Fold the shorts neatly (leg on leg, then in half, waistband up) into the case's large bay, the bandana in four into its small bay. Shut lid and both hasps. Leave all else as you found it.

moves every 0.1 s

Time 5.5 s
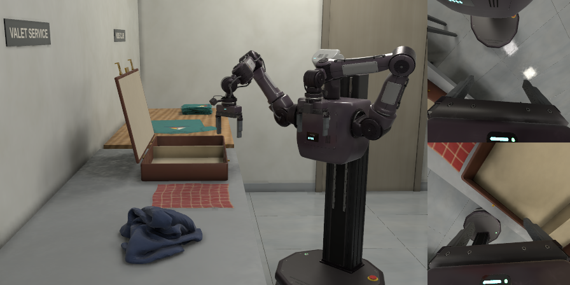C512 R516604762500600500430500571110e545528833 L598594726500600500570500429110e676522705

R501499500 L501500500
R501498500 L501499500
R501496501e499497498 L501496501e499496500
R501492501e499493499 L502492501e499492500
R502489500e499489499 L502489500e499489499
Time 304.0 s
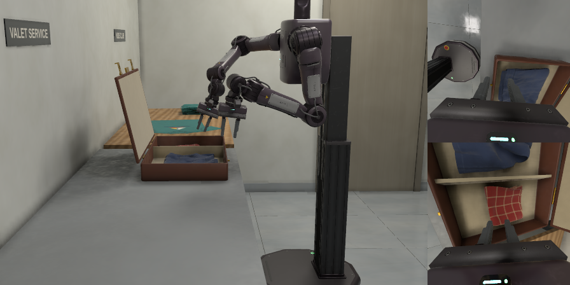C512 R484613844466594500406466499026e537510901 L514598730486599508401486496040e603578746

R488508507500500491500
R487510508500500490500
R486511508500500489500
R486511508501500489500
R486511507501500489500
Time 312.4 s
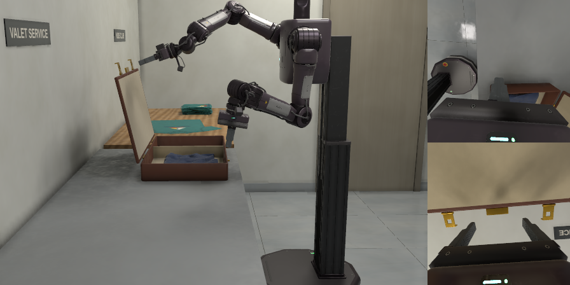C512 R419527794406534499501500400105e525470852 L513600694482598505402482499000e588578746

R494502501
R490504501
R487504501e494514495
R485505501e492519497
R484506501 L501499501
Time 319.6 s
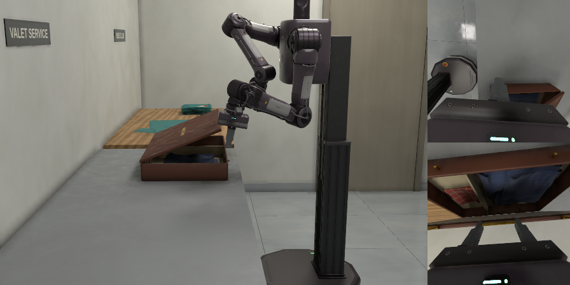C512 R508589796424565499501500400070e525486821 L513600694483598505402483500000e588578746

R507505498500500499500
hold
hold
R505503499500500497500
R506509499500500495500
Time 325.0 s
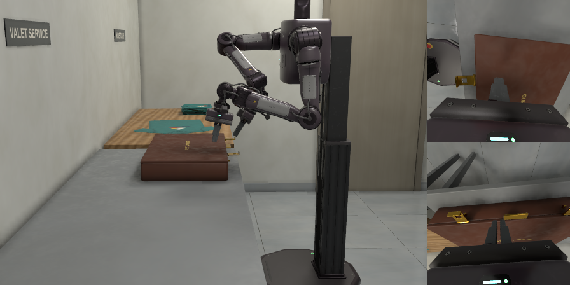C512 R525612810450587499501500400000e517506851 L499607751479598501402479500000e596579733

R506498530500500495500e503493548 L489505546500500502500
R506498531500500494500e511498560 L490505543
R506499531500500494500e515499562 L491505540500500501500
R505498529500500495500e519498556 L491505536499500501500
R505498525500500496500e521499549 L492506530
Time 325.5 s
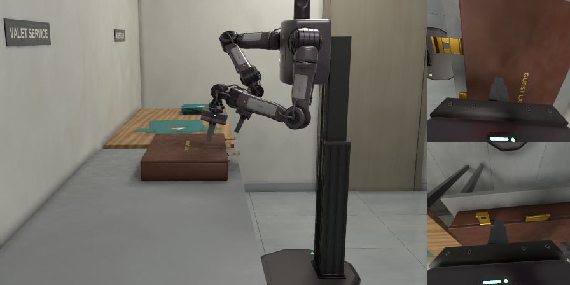C512 R527612826459591499501500400000e523504880 L493611774477597500403477500000e583579731

R504499520500500497500e523501542 L494506524500500501500e485496507
R503499515500500498500e520501533 L496506517
R503499511e517502524 L498506511
R501500507e513503516 L499507506
R500501504e510504511 L499507503
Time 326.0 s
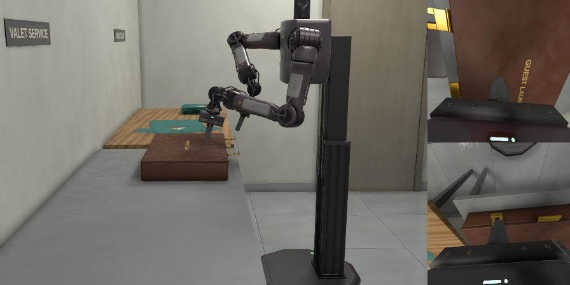C512 R528612835462593499500499400000e533505897 L491614783476597500403476500000e578578734

R500503502e508507510 L500509501
R500504502e507506509 L500509501
R500505502e507506506 L501509501
R500505502e508507506 L500508501
R500504501e507507506 L500507500
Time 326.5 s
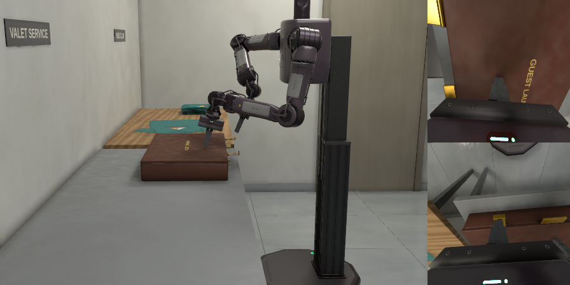C512 R528614836462593499500500400000e537509901 L490620784476597500403476500000e579577735

R500503501e506505505 L501505500
R500501500500500500500e504503503 L501504500
Re501501502
hold
hold
hold
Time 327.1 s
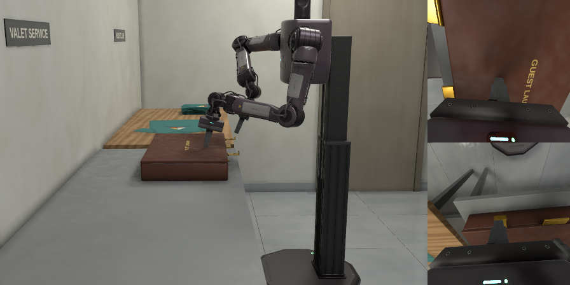C512 R528615837462593499501500400000e539511903 L490620784476597500403476500000e578578735

hold
R500500498
R500500497
hold
hold
hold
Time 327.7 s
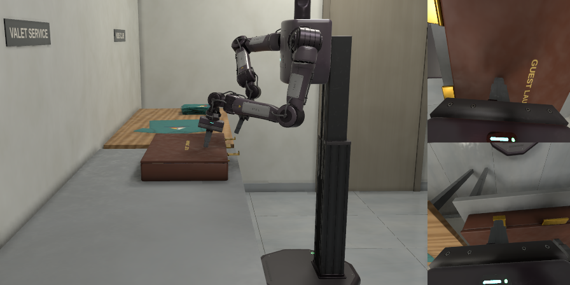C512 R527615836462593499501500400000e538511902 L490620784476597500403476500000e578578735

R499503499e502504501
R497507499e504508502 L501504500
R498510500500500501500e505509502 L501505500
R499511500500500502500e504509503
R500511498500500504500e504511503 L501506500
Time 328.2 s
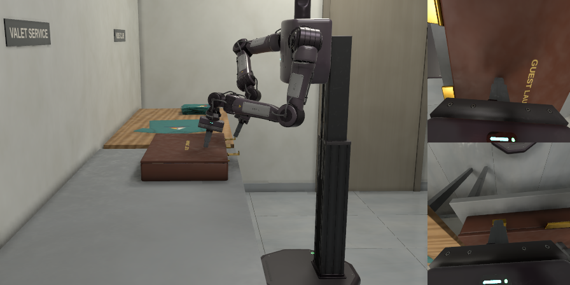C512 R526620836460592500501500400000e540515903 L490621784476597500403476500000e578577735

R500511499500500506500e505510503
R500511499500500507500e500506500
R499512500500500508500e495503496
R497512499499500508500e491503490
R495511499499500507500e491505489
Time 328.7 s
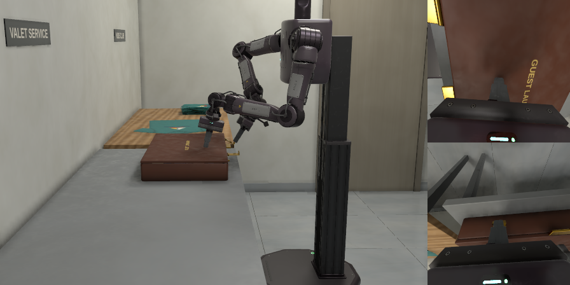C512 R526627836448585499501500400000e539519901 L490621784476597500403476500000e578578735

R494510497499499507500e498514493
R493509499500500507500e508522500
R493508500500500507500e510524500
R493507501500500507500e507522497
R493506500500500506500e504519495
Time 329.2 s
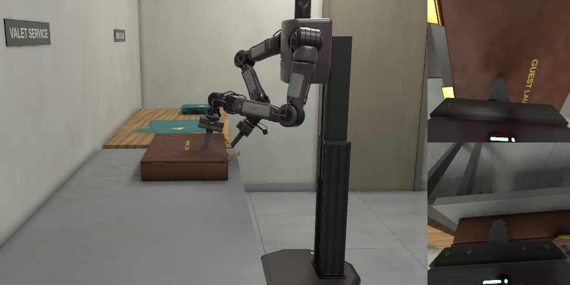C512 R522632836438578500501500400000e541529900 L490621784476597500403476500000e578577735

R492505500500500506500e501515493
R492504499499500506500e499511493
R494503499499500505500e500509495
R495502499500500504500e500508495
R495502499500500503500e500506496
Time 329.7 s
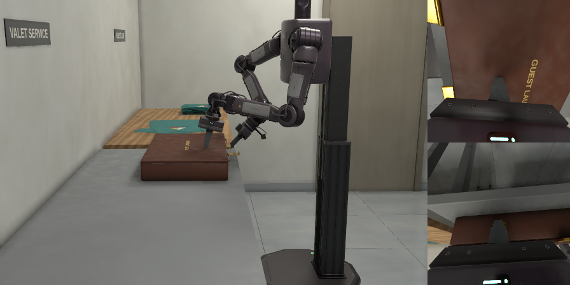C512 R519633836431572499501500400000e542535896 L490621784476597500403476500000e578577735

R495501499500500502500e502505498
R496501499500500502500e503505499
Re502503500
hold
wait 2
R498501499
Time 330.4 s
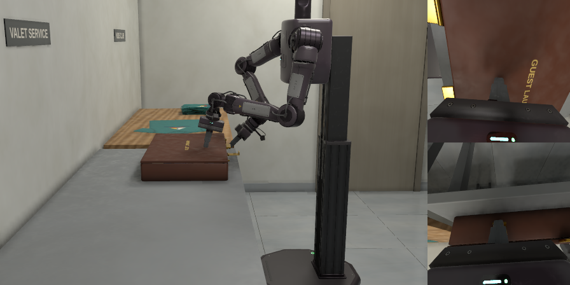C512 R518634836429571499501500400000e542537895 L490621784476597500403476500000e578577735

R497502499e506503504
R496503499e509505506
R495503499e508504505
hold
hold
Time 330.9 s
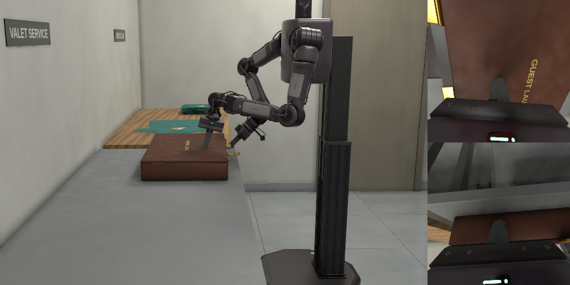C512 R518634836429571500501500400000e545539897 L490621784475597500403475500000e578577735

hold
R498501499 L501501500
R502499500e506504503 L502495499
R507495499e509506505 L502489499
R511491499e509505504 L503483498
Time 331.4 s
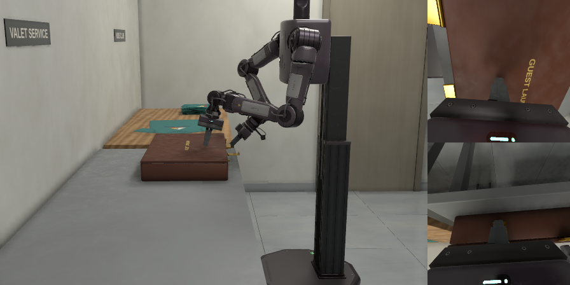C512 R519633836430571499501500400000e547540898 L490618784476597500403476500000e578578735

R512488499e508503504 L505483498
R510488499e507502505 L505487497
R505486498500500499500e509498509 L506493495
R501484498500501498500e512494514 L508497493500500501500
R500482498500500496500e515489518 L512498490
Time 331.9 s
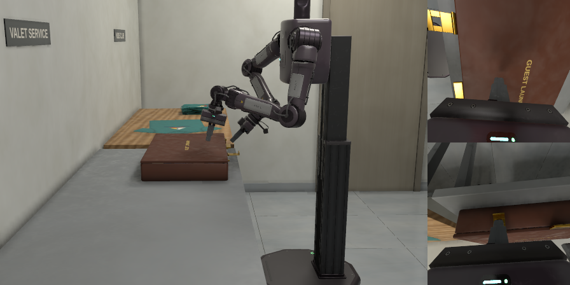C512 R522625836432573500500500400000e552540902 L493613782475597500403475500000e580578733

R500480497500500494500e518486521 L518498488500500502500
R500479495500500493500 L522498484500500503500
R500480493500500492500 L524498482500500503500
R499485490499500493500 L525499482500500503500
R499490494500499493500e523496513 L525499482500500503500
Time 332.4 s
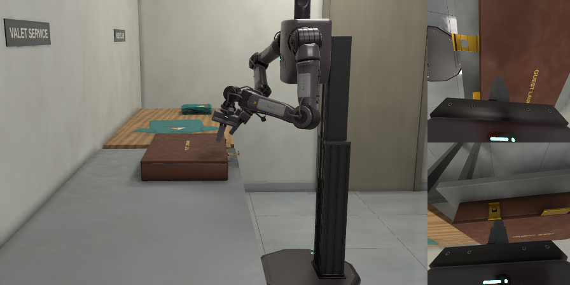C512 R520615833442581499500499400000e562533912 L506612773470595500405470500000e591577721

R496494496500499494500 L523499483500500502500
R493497498501499494500 L520499485500500502500
R491499496501500494500 L518499487500500502500
R486499495500500495500 L518499486500500502500
R480499493500500494500 L519500485500500502500
